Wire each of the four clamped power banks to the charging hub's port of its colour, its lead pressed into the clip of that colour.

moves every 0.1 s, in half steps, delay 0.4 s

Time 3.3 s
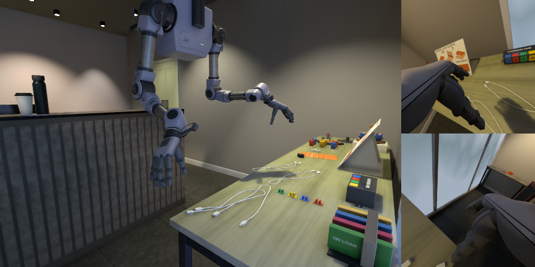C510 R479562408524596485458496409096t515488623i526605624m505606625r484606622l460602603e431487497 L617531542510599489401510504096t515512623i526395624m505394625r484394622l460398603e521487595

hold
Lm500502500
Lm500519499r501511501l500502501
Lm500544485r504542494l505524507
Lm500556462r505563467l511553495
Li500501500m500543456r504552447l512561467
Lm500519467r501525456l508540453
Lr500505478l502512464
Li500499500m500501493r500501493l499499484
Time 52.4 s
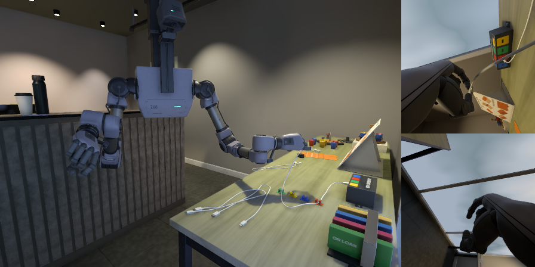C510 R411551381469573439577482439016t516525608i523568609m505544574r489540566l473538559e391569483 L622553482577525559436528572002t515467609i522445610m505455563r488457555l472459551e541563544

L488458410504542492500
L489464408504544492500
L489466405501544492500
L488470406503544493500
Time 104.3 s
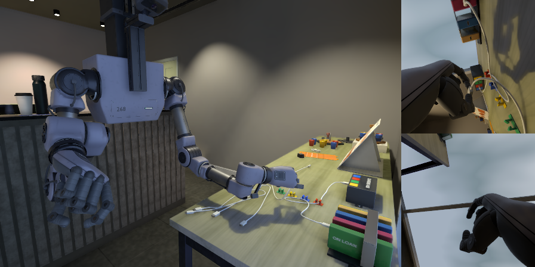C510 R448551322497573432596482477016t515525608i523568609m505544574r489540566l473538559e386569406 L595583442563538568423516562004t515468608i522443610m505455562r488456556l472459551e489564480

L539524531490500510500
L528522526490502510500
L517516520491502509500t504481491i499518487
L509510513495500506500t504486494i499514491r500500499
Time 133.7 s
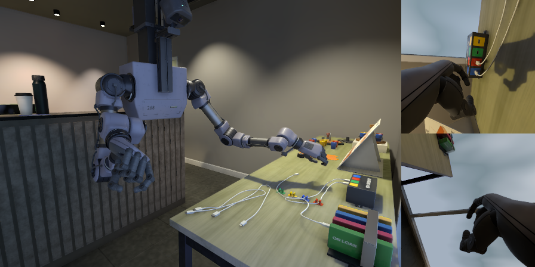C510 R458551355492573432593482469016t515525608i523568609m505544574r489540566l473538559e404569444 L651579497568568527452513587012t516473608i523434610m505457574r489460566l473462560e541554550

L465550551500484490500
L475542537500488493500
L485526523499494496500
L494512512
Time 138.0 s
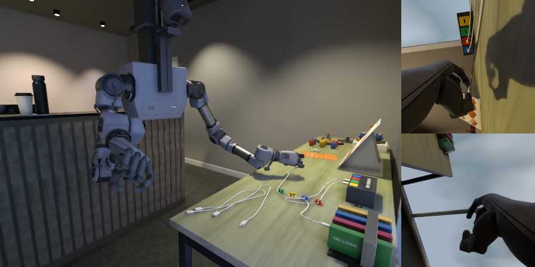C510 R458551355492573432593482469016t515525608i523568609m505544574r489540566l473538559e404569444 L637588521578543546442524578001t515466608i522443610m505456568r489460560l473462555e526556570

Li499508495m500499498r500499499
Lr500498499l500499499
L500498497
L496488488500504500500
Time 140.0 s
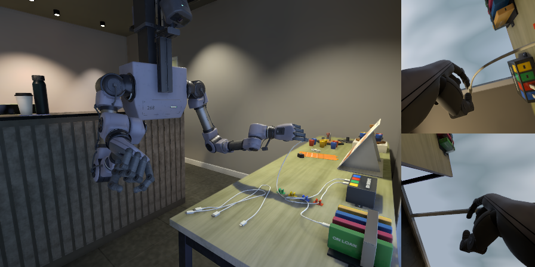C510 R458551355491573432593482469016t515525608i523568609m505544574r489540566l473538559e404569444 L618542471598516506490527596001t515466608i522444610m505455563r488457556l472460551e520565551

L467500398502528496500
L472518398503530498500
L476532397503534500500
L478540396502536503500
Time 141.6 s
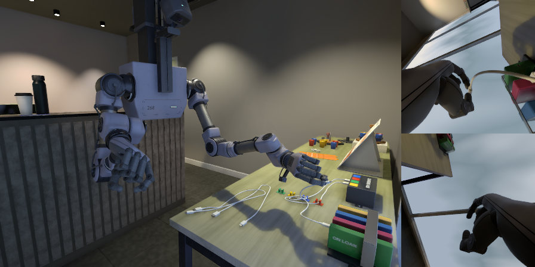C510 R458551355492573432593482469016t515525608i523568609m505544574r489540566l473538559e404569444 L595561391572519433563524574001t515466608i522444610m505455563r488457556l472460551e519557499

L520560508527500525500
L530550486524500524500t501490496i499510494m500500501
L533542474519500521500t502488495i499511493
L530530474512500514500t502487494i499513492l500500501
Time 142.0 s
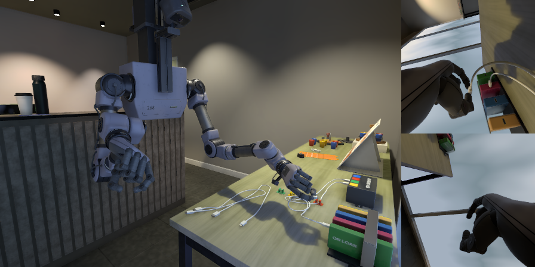C510 R458551355492573433593482469016t515525608i523568609m505544574r489540566l473538559e404569444 L594580403568540438560518578002t515466608i522444610m505455562r488457556l472459550e519561506

L524520478507500507500t503485493i499514491
L515512487t503483491i499516489
L509504491t503484492i499515490
Lt502489495i499511493m500500499l500500499
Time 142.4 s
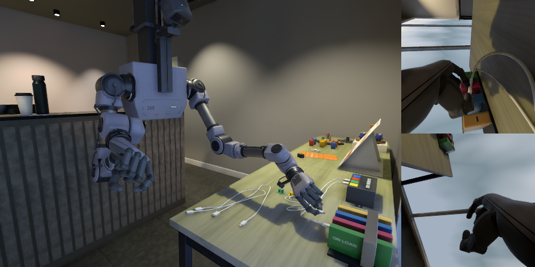C510 R458551355492573432593482469016t515525608i523568609m505544574r489540566l473538559e404569444 L600591400559560446558515580002t514466608i522444610m505455563r488457556l472459550e526555500

Lt502492497i499509495
hold
hold
L502500499500500503500m500500501
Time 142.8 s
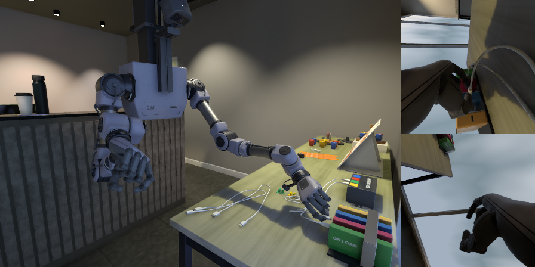C510 R458551355492573432593482469016t515525608i523568609m505544574r489540566l473538559e404569444 L603593397558562447558514580002t514466608i522444610m505454563r488457556l472459551e532548494

L505500497502502506500
L505500497
L504500495501502504500
L502502496
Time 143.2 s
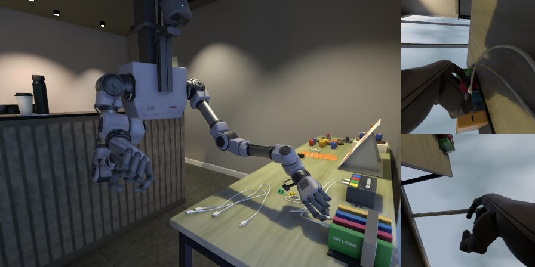C510 R458551355492573432593482469016t515525608i523568609m505544574r489540566l473538559e404569444 L603593397558562447558514581002t515466609i522444610m505455562r488457556l472459550e532548494

L503500498
L505498497
L504500495
L505500494
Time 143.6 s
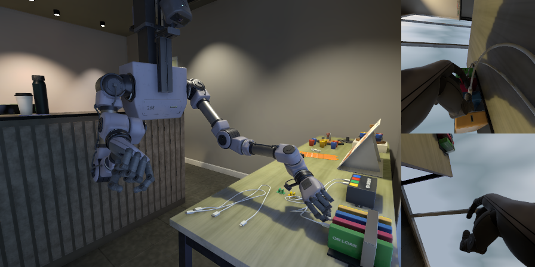C510 R458551355492573432593482469016t515525608i523568609m505544574r489540566l473538559e404569444 L604593397555564447558516580002t515466609i522444610m505454563r488457556l472459550e534546493

Lt501489495i499510493l500500501
L505498497t502488494i499512492
Lt502486493i499514491
Lt502484492i499515490
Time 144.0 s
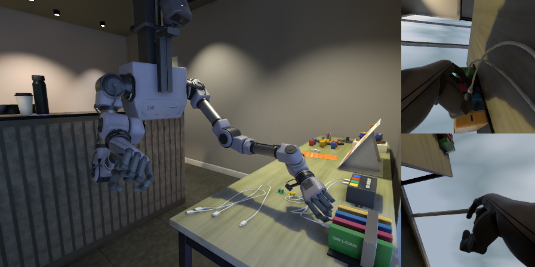C510 R458551355492573432593482469016t515525608i523568609m505544574r489540566l473538559e404569444 L604593396555565447558516580002t515466608i522444610m505454563r488457556l472459550e535544492

Lt503482491i499516489
Lt503480490i499518487
L504496495i498519487
Lt503479489
hold
L505496497
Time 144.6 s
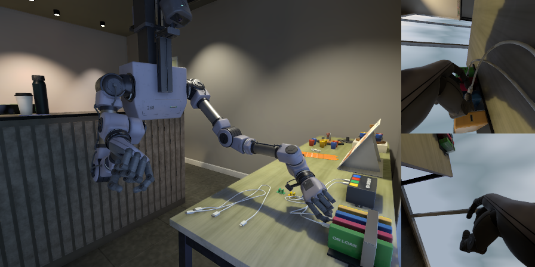C510 R458551355492573432593482469016t515525608i523568609m505544574r489540566l473538559e404569444 L605593396555565447558516580002t515466608i522444610m505454563r488457556l472459551e536543491

L507496495
L505496494
L509494491
L512492489
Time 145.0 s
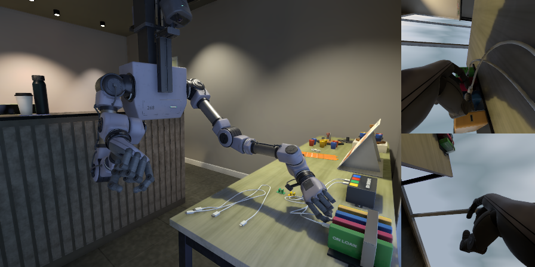C510 R458551355492573433593482469016t515525608i523568609m505544574r489540566l473538559e404569444 L605593396555565447558516580002t515466608i522444610m505454563r488457556l472459551e536543491

L515492487
L515494487
L514496488
L515496487
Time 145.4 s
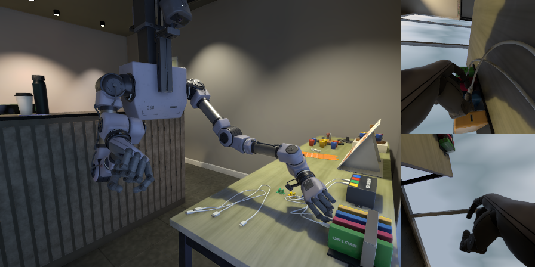C510 R457551355492573433593482469016t515525608i523568609m505544574r489540566l473538559e404569444 L605593396555565447558516580002t515466608i522444610m505454563r488457556l472459551e536543491

L517494486
hold
hold
L509494491t503485493i499514492
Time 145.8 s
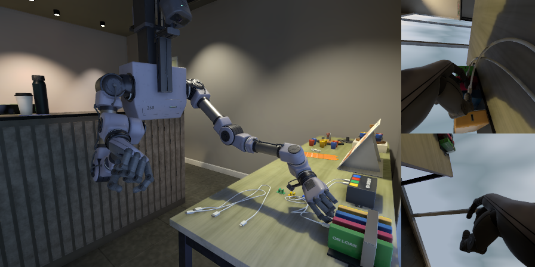C510 R457551356492573433593482469016t515525608i523568609m505544574r489540566l473538559e404569444 L605593395555565447558516580002t514466608i522444609m505454563r488457556l472459551e538540489

L505496494t501495498i500505498
L502498496t500501500i500500501
L500500497i500499500
L502502499t500501500i500498500
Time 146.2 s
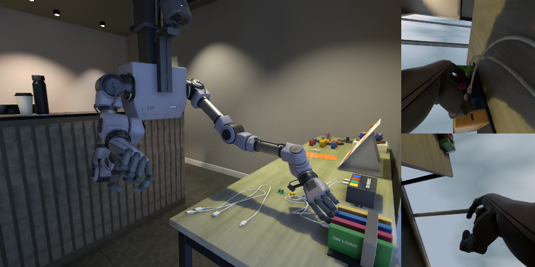C510 R457551355492573433593482469016t515525608i523568609m505544574r489540566l473538559e404569444 L606593394555565447558516580002t514466608i522444609m505454563r488457556l472459551e539538488

L502502499t500501500i500498500
L499500498t500504501i501496500
L496496501t500506501i501492500m500501504r500501503l500501503
L492490506t501506501i501493500m500501506r500502506l500501504
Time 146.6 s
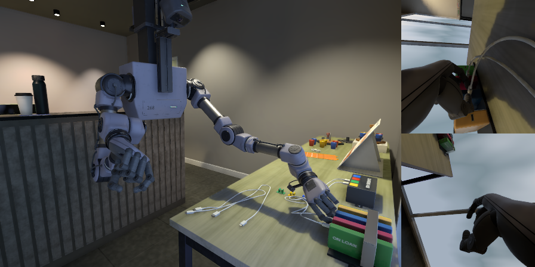C510 R458551355492573432593482469016t515525608i523568609m505544574r489540566l473538559e404569444 L606593394555564447558516580004t514468607i522443609m505454563r488457556l472459551e538540489

L488482511t501502500r500502507l500501504
L479470519t501499500m500500506r500502506l500501504
L471460525i500500501m500501505r500501504l500501504
L461454535m500501505r500500503l500501503
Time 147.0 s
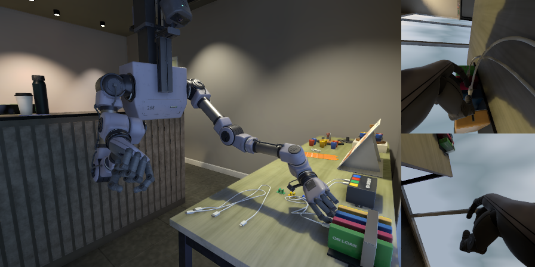C510 R458551355492573432593482469016t515525608i523568609m505544574r489540566l473538559e404569444 L606593395555564447558516580010t514472608i522438609m505455565r488458557l472460552e537541490

L456454541i500501500r500500502l500501502
L461464535l500501501
L473476524l500501501
L488488511
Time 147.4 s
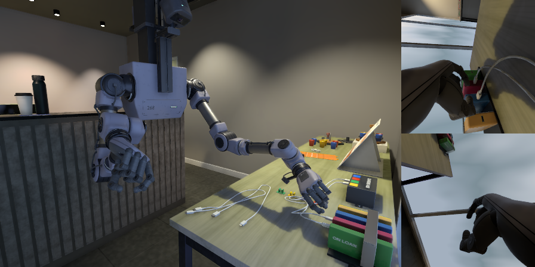C510 R458551355492573433593482469016t515525608i523568609m505544574r489540566l473538559e404569444 L600586399555565447558516580012t515472608i523435610m505456572r489460564l473461558e531550495

hold
hold
hold
B500501499
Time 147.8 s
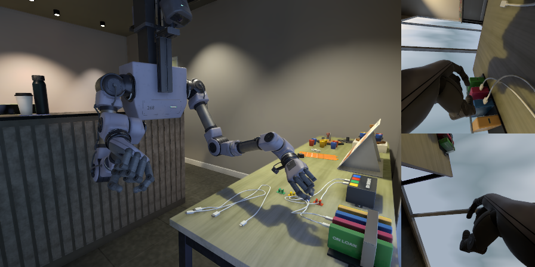C510 R458551355492573432593482469016t515525608i523568609m505544574r489540566l473538559e404569444 L593579406555564447558516580011t515472608i522435609m505457574r489460566l473462559e523558502

B498506493
L500500500 B496516481
B494528467
B493540453
B491550442
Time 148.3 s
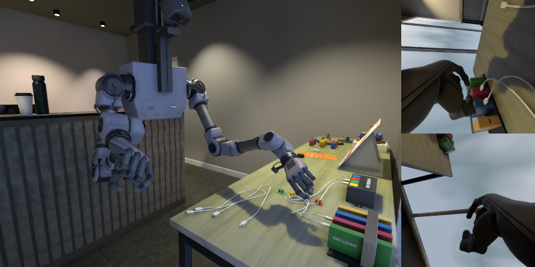C510 R457551355491573432593482469016t515525608i523568609m505544574r489540566l473538559e404569444 L593579406555564447558516580011t515472608i522435609m505457574r489460566l473462560e523558503

B490556434
B490560430
B490562427
B490563426
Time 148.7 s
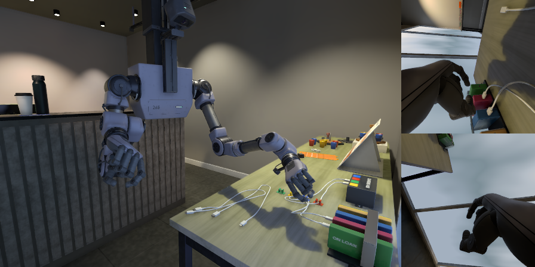C510 R449551365484573434589482459016t515525608i523568609m505544574r489540566l473538559e405569456 L589579400549564441567516573011t515472608i522435609m505457574r489460566l473462560e529558504

B490561428
B490557433
B491550442
B492542451
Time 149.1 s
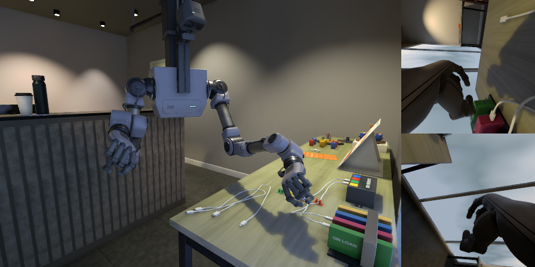C510 R436551386471573439578482441016t515525608i523568609m505544574r489540566l473538559e412569484 L581579391535564432581516557011t515472608i522435609m505457574r489460566l473462560e544558505

B494531463
B496520476
hold
hold
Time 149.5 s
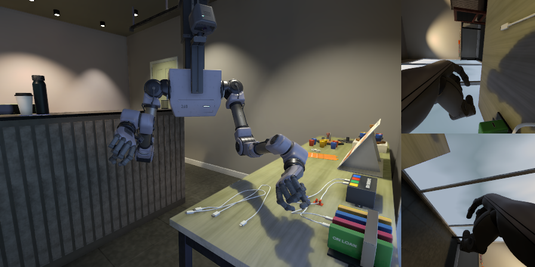C510 R430551407460573445566482427016t515525608i523568609m505544574r489540566l473538559e425569509 L572579384522565427590516541011t515472608i522435609m505457574r489460566l473462560e558558503

hold
hold
hold
hold
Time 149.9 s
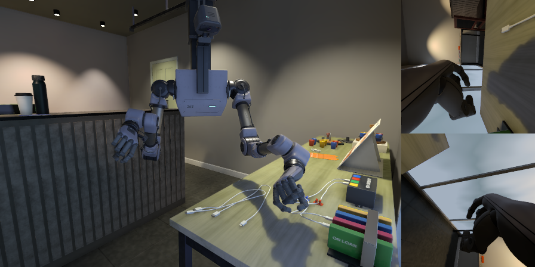C510 R428551414456573448561482423016t515525608i523568609m505544574r489540566l473538559e431569518 L569578382517564426592516535011t515472608i522435609m505457574r489460566l473462560e564558502

hold
L492500506500506500500t500501500i500498500
L485502513498516501500
L472504522498530501500i500499500
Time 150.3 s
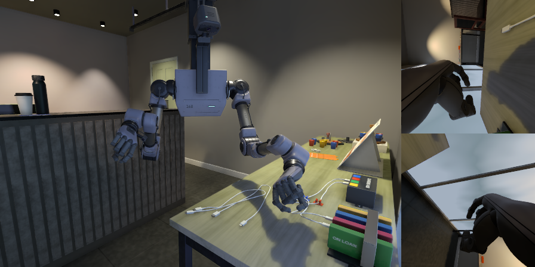C510 R428551413456573448561482423016t515525608i523568609m505544574r489540566l473538559e431569517 L569579382517564426592516535011t515472608i522435609m505457574r489460566l473462560e563558502

L462504529498540504500t500501500
L454502532498546504500
L451504535498548504500
L449504536498550504500
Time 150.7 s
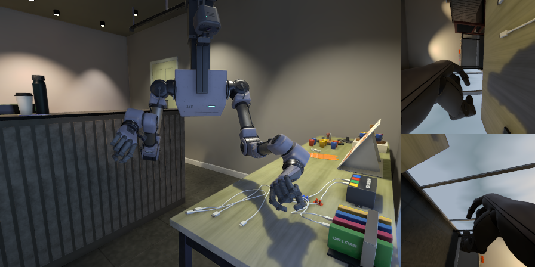C510 R428551413456573448561482423016t515525608i523568609m505544574r489540566l473538559e431569517 L566579384511564424595516527012t515472608i523434609m505457574r489460566l473462560e564558502

L449506536498550504500
L448514534498552504500
L448526534498550504500
L449538531499548506500
